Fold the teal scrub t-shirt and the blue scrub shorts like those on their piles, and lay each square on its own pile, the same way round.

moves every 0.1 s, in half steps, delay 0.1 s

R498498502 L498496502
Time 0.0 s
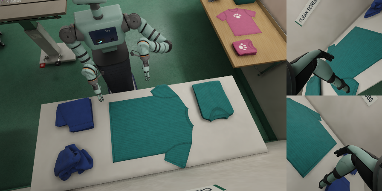C568 R419728341500600500528500404081t513490603i518589604m503590605e389741403 L501708374500600500472500596081t513510603i518411604m503410605e542706434

R498502502 L498500502e511488505
R498512502e482516486 L498512502e531462514
R498526502e471530476 L498526500e538454517
R498538500e473542477 L498536500e535464514
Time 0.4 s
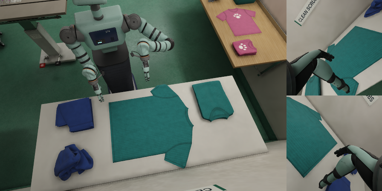C568 R420731341500600500528500404081t513490603i518589604m503590605e387743401 L501711374500600500472500596081t513510603i518411604m503410605e545702436

R498546500e472546479 L498544500e527480511
R498548500e472546479 L498546500e519494506
R498544502e480546481 L498542502e514502502
R498538502502500500500e497546488 L498538502e512508499
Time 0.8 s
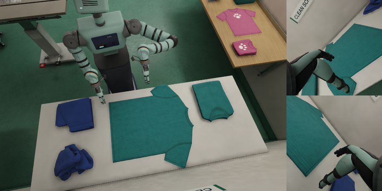C568 R419743341499600500528500404081t513490603i518589604m503590605e380756396 L501723373500600501472500596081t513510603i518411604m503410605e552698439

R498536502e505544491 L498536502502500500500e508512497
R498536502e499544490 L498536502e509514495
R498536502e495544487 L498536502e508516497
R498536502e497544488 L498534502e508518497
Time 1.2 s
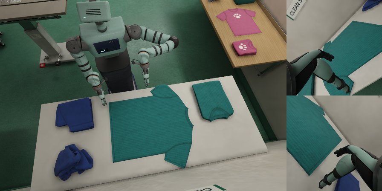C568 R419752341499600501528501404081t513490603i518589604m503590605e380765394 L501733373500600501472499596081t513510603i518411604m503410605e554701438

R498534502e503544488 L496532502e507520495
R498534502e518546498 L498534502e507520495
R498534502e537548512 L498534502e507524495
R498532502e548546518 L496532503e504560486
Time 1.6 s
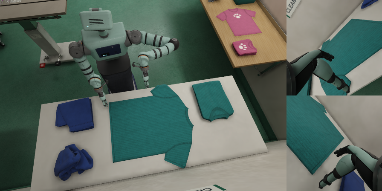C568 R419760341499600501528501404081t513490603i518589604m503590605e382773393 L501740373500600501472499596081t513510603i518411604m503410605e555704437

R498528502498500500500e552542516 L494528503e491648461
R498520502e563536514 L500526500e482672451
R500508502e547520508 L504518498e487598472
Re518504502
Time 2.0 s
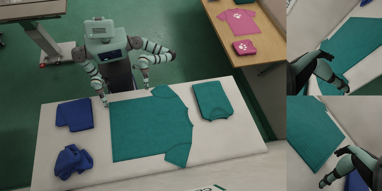C568 R419766341500600501528501404081t513490603i518589604m503590605e394783398 L501747373499600502472498596081t513510603i518411604m503410605e554729431

R495494505
L493498505500500500500
L496500502
hold
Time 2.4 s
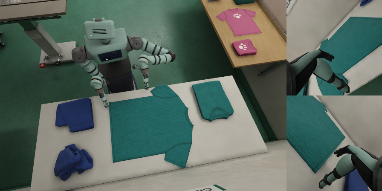C568 R419765342500600500528500404081t513490603i518589604m503590605e397783398 L501747373500600501472499596081t513510603i518411604m503410605e554731430

B499503499
B498513496
B496527492
B493541488
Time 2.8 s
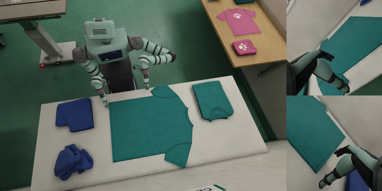C568 R420766342500600501527501404081t513490603i518589604m503590605e399783400 L502747373500600502473498596081t513510603i518411604m503410605e556732430

B491550485
B490556484
B490557483
B491555483
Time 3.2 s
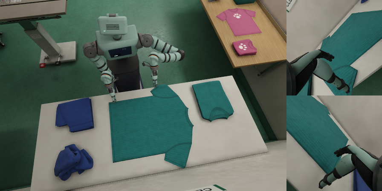C568 R438765353499600500522500403081t513490603i518589604m503590605e416783410 L521747381499600501477499597081t513510603i518411604m503410605e574732434

B492549486
B493540489
R494498499 B495528492
B498513496
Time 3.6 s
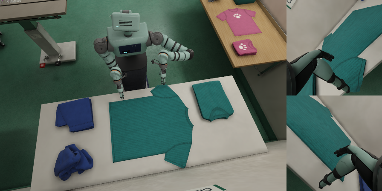C568 R452766361499600500518500402081t513490603i518589604m503590605e433783419 L537747385499600501482499598081t513510603i518411604m503410605e592732436

hold
hold
hold
hold
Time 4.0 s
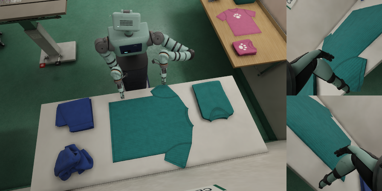C568 R452766361500600501518501402081t513490603i518589604m503590605e436783420 L536747385500600502482498598081t513510603i518411604m503410605e595731436

hold
hold
hold
hold
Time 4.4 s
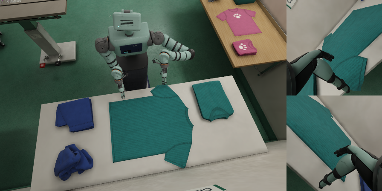C568 R453766362499600500518500402081t513490603i518589604m503590605e436783421 L537747385500600501482498598081t513510603i518411604m503410605e595732436

hold
hold
R500498500500496500500
R503504492500484504500
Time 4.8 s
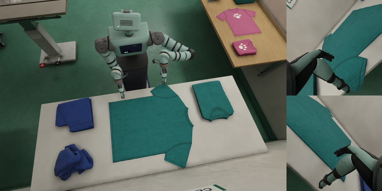C568 R453766361499600500518501402081t513490603i518589604m503590605e436783421 L537747385500600501482498598081t513510603i518411604m503410605e595732437

R506512483499466510500
R503522474500448514500
R498528469502432516500e408498447
R488532468506422517500e383486437
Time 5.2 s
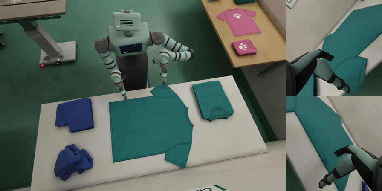C568 R454770357490600499548504412081t513490603i518589604m503590605e428784416 L537747385500600501482499598081t513510603i518411604m503410605e595732436

R470530468508418513500e370472438
R453518470511422505500e368456442
R439502474515430496500e373444450
R430482475514440488500e382434460
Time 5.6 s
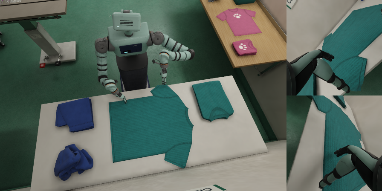C568 R445776349484599499591514461081t513490603i518589604m503590605e394774400 L537747385500600501482499598081t513510603i518411604m503410605e595732437

R430466477508452483500e395430471
R438456480504464480500e416434482
R451456486502476482500e437444488
R467466492501488488500e461462493
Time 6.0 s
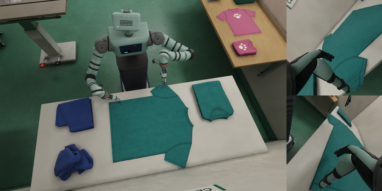C568 R432768344497600500599503489081t513490603i518589604m503590605e374760395 L537747385500600501482499598081t513510603i518411604m503410605e595732437

R484480496501494494500e482482496
R496492500e496494498
hold
hold
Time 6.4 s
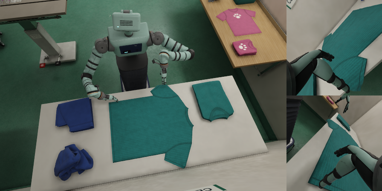C568 R430765343500600500600500492081t513490603i518589604m503590605e372758395 L537747385500600501482498598081t513510603i518411604m503410605e595732437

hold
hold
R500496502
R500494504
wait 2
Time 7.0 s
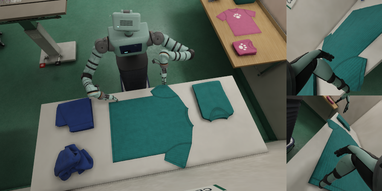C568 R430765344500600500600500492081t513490603i518589604m503590605e371757395 L537747385500600501482498598081t513510603i518411604m503410605e595732437

R500498502
hold
Rt500505501i500495501m500495500 L500498502500502500500t500495501i500505501m500505500
Rt500510501i500490501m500489500 L504500502500508500500t500490501i500510501m500511500
R500498500500498500500t500511501i500488501m500488500 L506502501500514500500t500489501i500512501m500512500
R500500500500496500500t500512500i500488500m500488500 L508504501500520500500t500488500i500512500m500512500
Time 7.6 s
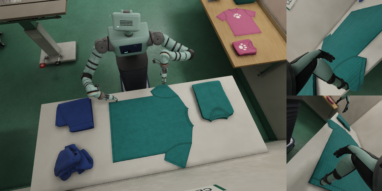C568 R430765344500600500600500492069t513498605i518579606m503580605e372757395 L537748385500600502488498599069t513502605i518421606m504420605e595735438

R498502500500496500500t500511500i500489500m500488500 L510506501500524500500t500488500i500511500m500512500
R498502502498496500500t500504500i500498500m500498500 L512510501498528500500t500496500i500502500m500502500e483564520
R500502502498494500500t501518498i500490499m500493499 L512512499498530500500t501482498i500511499m500507499e478568519
R500504500500494500500t500504500i500497500m500497500 L512512499500530500500t500497500i500503500m500503500e478560517
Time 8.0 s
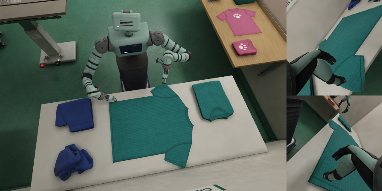C568 R430766343500600500600500495052t513507605i518571606m504572605e372758395 L540750385500600501506499600052t513493605i518429606m504428605e594744442

R498504500500496500500t500513498i500491499m500494499 L512512501500530500500t500485498i500510499m500507499e476552515
R498504500500496500500t499495500i500502500m500499500 L510514501498530500500t499505500i500498500m500501500
R498504500500494500500 L508514501498528498500
R498506502 L508516501500528498500
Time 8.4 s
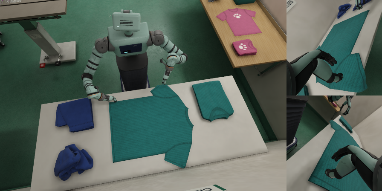C568 R430768343500600500600500499038t513515604i518565605m504567605e373758395 L542753384499600501529500596037t513484604i518435605m504433605e589756446

R498506502500496500500 L508518501500530500500e475536507
R500506500500494500500 L508516501498530500500e473536503
R500506500500494500500 L508518501498530498500e477528503
R498506500500496500500 L506518501500530498500e482522502
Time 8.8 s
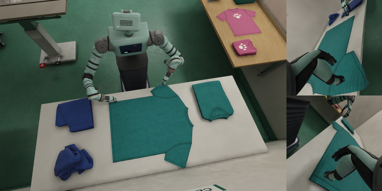C568 R429770343500600500600500504045t512511604i518568605m504568605e374759394 L544758384500600500553500585044t512489604i518432605m504432605e583765449

R498506500500496500500 L506518501500530500500
R500508502500496500500 L506518501500530500500
R500508502498494500500 L504518500500530500500
R498508500498494500500 L502520500500530500500
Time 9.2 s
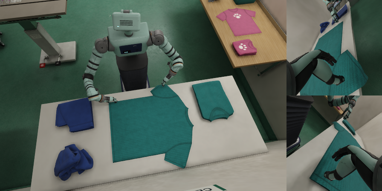C568 R429772342500600500600500507045t512510604i518568605m504568605e374759395 L545763384500600500569500572045t512489604i518432605m504432605e580768449

R498506500500496500500 L502522500500528500500e485514494
R500508500500496500500 L502522500500528500500e483514494
R500510500500494500500 L502522502498530500500e487510494
R498510502500494500500 L502526502498530498500e491508495
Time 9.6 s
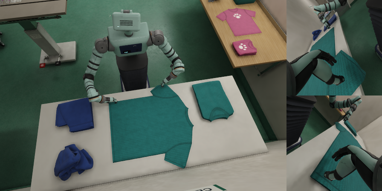C568 R429775342500600500599500511045t512510604i518568605m504568605e375760395 L546768384500600500584500555045t512489604i518432605m504432605e578770449

R498510502500496500500 L502528500500530498500e491506493
R500512500500496500500 L502528500500530500500e491504491
R500512500500496500500 L502528502500528500500e491506493
R500512502500496500500 L500526502500526500500e491504491
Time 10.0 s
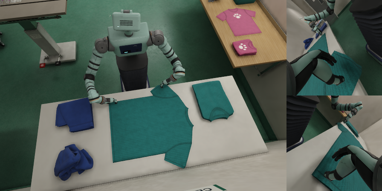C568 R429778342500600500599500515045t512510604i518568605m504568605e376761395 L547775383500600500594500534045t512489604i518432605m504432605e576772448

R498510502500496500500 L500520500500522500500e493502491
R498506502 L500516502500516498500e495502493
R500502502498498500500 L500510502500510498500
R500500502 L500502502500506500500
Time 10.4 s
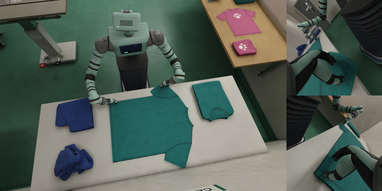C568 R429781342500600500599500517045t512510604i518568605m504568605e377763395 L547780383500600500598500519045t512489604i518432605m504432605e574773447

hold
L500498502
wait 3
L500494504
hold
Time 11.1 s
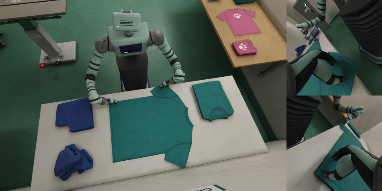C568 R429781341500600500598500517045t512510604i518568605m504568605e377763396 L547781383500600500599500517045t512489604i518432605m504432605e574773447

hold
hold
R500500502 L500500502
R500502502 L500502502
R500504502 L500504502
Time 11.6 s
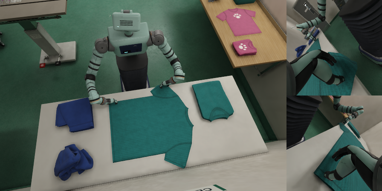C568 R429781341500600500598500517045t512510604i518568605m504568605e377763396 L547781384500600500598500517045t512489604i518432605m504432605e574773447

R500506504 L500506502
R498508504 L500508502
R498508504 L500510502
R500508502 L500508502
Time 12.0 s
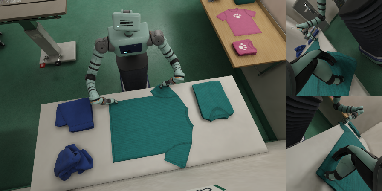C568 R429783342500600500598500517045t512510604i518568605m504568605e377764397 L547783384500600500599500517045t512489604i518432605m504432605e573774448

R500506502 L500506502
R500504502 L500506502
R500504504 L500504502
hold
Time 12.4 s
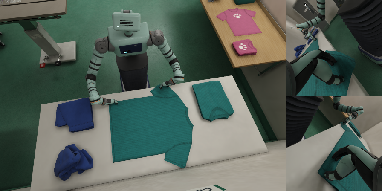C568 R429785342500600499598500517045t512510604i518568605m504568605e378765397 L547785384500600500599500517045t512489604i518432605m504432605e572775448

Rt501501501m500501501
Rt502501501
hold
Rt502503500i500497500m500498500 Lt501497500i500503500m500502500
R500504502t501505500i500495500m500495500 L498500500t500495500i500505500m500504500
R502504502
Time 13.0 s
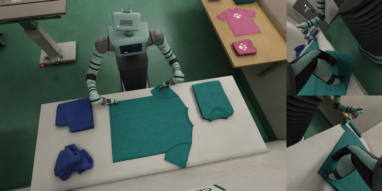C568 R429785342500600499598500517043t512511605i518566605m503566605e378765397 L547785384500600500598500517041t512488604i518434605m504434605e572775448

Rt501505500i500495500m500495500 L498498500t500495500i500505500m500504500
R502504500t501505500i500495500m500495500 L496500500t500496500i500505500m500504500
R504504502i500495500 Lt500496500i500505500m500504500
R504504502t501505500i500495500m500496500 L498500502t500496500i500505500m500504500
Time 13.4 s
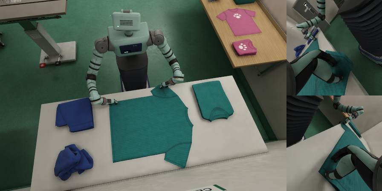C568 R429785342500600499598500517036t512513605i518562605m503561605e378765397 L546785383500600500598500517033t512484604i518438605m504438605e572775448

Rt501505500i500495500m500496500 L498500502i500505500m500504500
R502502502t501505500i500495500m500496500 L496500502t500496500i500505500m500504500
R504502502t501506500i500495500m500496500 L496500500i500505500m500504500
Rt501506500i500495500m500496500 Lt500496500i500505500m500504500
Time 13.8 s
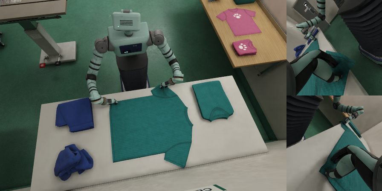C568 R430785342500600499598500517028t512516605i517557605m503557605e378765397 L545785383500600500598500517025t512480604i517443605m504442605e571775448

R504504502t500506500i500494500m500496500 L498500502t500496500i500505500m500504500
Rt500506500i500494500m500495500 L498500502t500496500i500506500m500504500
R502504502t500507499i500494499m500495500 L498500502t501496500i500506500m500504500
R504504502t501507499i500493499m500495500 L496502500t501496500i500506499m500504500
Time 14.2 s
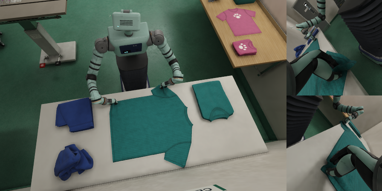C568 R431785342500600499598500517017t512521605i517551606m503551605e379765397 L545785383500600500598500517015t512476604i517449606m504447605e571775448

Rt501506500i500494500m500495500 Lt500496500i500507499m500504500
R502502500i500495500m500495500 L498500502t500496500i500506500m500504500
Rt500505500i500494500m500495500 Lt500495500m500504500
Rt500506500i500493499m500495500 Lt500495500i500506499m500504500
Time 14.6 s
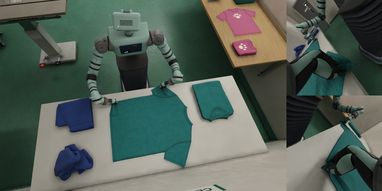C568 R431785342500600499598500517008t513525605i518546606m503546605e379765397 L544785383500600500598500517006t513472605i517455606m504452605e571776447

Rt500507500i500493499m500495500 Lt500495500i500507498m500505500
Rt500504500i500494498m500494500 Lt500494500m500505500
R500504502t500502499m500493499 Lm500505500
Rt502520493i498489495m501494496 L500502500t500498499i500501499m500506499
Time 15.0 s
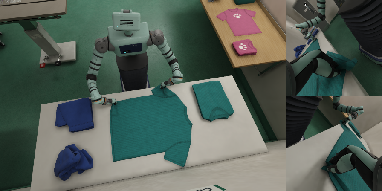C568 R431785342500600499598500517004t512526606i518542605m503542607e379765397 L544785383500600500598500517002t512471606i518457606m503455606e571775447

Rt504535484i497480490m501490493 Lt501488497i499507498m500504498
Rt507544474i497473483m501487490 Lt503473489i498517492m501509495
R500502502m500487492 L502502502t505461478i496526486m501513492
R499498506e506504501 L500496504t506458473i496529482m501515491e496502500
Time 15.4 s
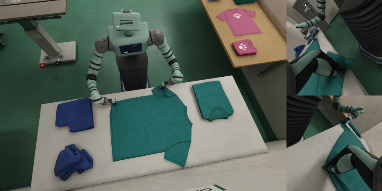C568 R431785342500600499598500517001t513528605i518541605m505542605e379765397 L544785383500600500598500517000t513469605i518457606m504456606e571775447

R499492510 L499488508e500498500
R498484514 L499478512e510492501
R496478518 L498472518
R495476522 L495470522
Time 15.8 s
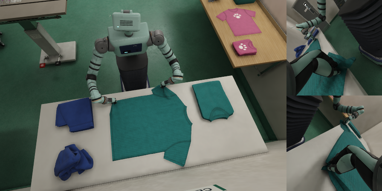C568 R431783344500600499598500517001t513528605i518541605m504542605e378766398 L544782385500600500598500517000t513469605i518457606m503456606e572775448

R495478524 L495470524
R495482528i496473483 L495474526
R494482532 L496478530
R494484534 L496478534
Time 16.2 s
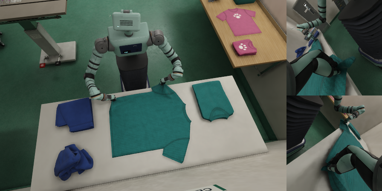C568 R430779350500600499599500517001t513528605i518541605m504542605e374764399 L543776390500600500598500517000t513469605i518457606m503456606e577772450

R494486536m500486491 L494480534e510496515
R493486537 L494480534e508496515
R493488537 L494480536
R493488537e486502516 L494480536
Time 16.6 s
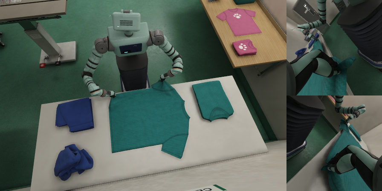C568 R429776357500600499599500517000t513528605i518541605m504542605e369764403 L542772397500600500598500517000t513469605i518457606m503456606e580770455

R494488536e488502517 L494482534
R494488536t506543474e484498516 L494482534
R494488536e484498516 L494480534
R494490536e484500516 L494482534
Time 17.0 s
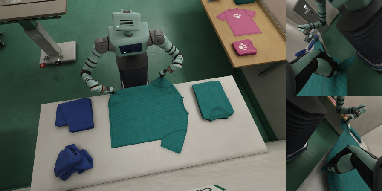C568 R427774365500600499599500517000t513528605i518541605m504542605e365764408 L540768404500600500598500517000t513469605i518457606m503456606e583768460

R492490535e484498518 L496482534
R492492533 L496484532
R494492532 L495484528
R497492526 L495488524
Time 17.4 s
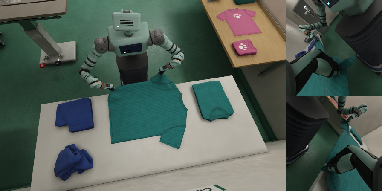C568 R426772373500600499599500517000t513528605i518541605m504542605e360763413 L539765412500600500598500517000t513469605i518457606m503456606e586765465

R498494518 L498492518
R497496510 L499494510
hold
hold
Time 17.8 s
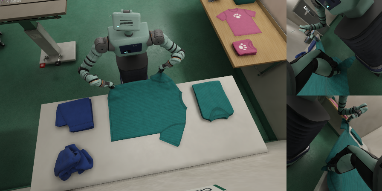C568 R425771376500600500598500517000t513528605i518541605m504542605e359763414 L539764414500600500599500517000t513469605i518457606m503456606e587764467

R500498502
hold
R500498502
hold
R500496500502500500500 L500492498
R498494498504502500500 L501484492502498500500
R499492494508504501500 L504476486506496501500
